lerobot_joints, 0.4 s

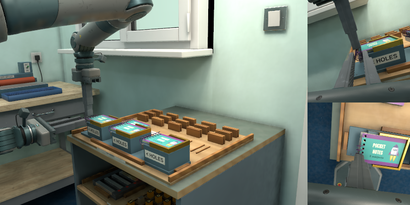R joints 100 6 -109 98 -82 71 -91, 535 64 100, -1 0 -100, 0 -100 0, 0. L joints 7 23 -67 127 -70 -73 63, 495 64 74, 100 -1 1, -1 -99 -15, 19. Torso joints 709. Base. Camera 40 -821 360, 67 71 -23, 72 -69 -3
{"right_j1.pos": 99.7, "right_j2.pos": 6.2, "right_j3.pos": -109.0, "right_j4.pos": 98.0, "right_j5.pos": -82.4, "right_j6.pos": 71.2, "right_j7.pos": -91.0, "right_grip.pos": 0, "left_j1.pos": 6.8, "left_j2.pos": 23.2, "left_j3.pos": -67.3, "left_j4.pos": 126.9, "left_j5.pos": -69.9, "left_j6.pos": -73.1, "left_j7.pos": 63.3, "left_grip.pos": 15, "t1.pos": 708.8, "forward.pos": 0.0, "left.pos": 0.0, "turn_left.pos": 0.0}

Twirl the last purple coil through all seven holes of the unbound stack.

{"right_j1.pos": 99.6, "right_j2.pos": 6.2, "right_j3.pos": -109.1, "right_j4.pos": 98.0, "right_j5.pos": -82.4, "right_j6.pos": 71.1, "right_j7.pos": -91.0, "right_grip.pos": 0, "left_j1.pos": 14.0, "left_j2.pos": 25.8, "left_j3.pos": -75.4, "left_j4.pos": 127.1, "left_j5.pos": -67.5, "left_j6.pos": -80.3, "left_j7.pos": 6.0, "left_grip.pos": 14, "t1.pos": 709.2, "forward.pos": 0.0, "left.pos": 0.1, "turn_left.pos": 0.0}
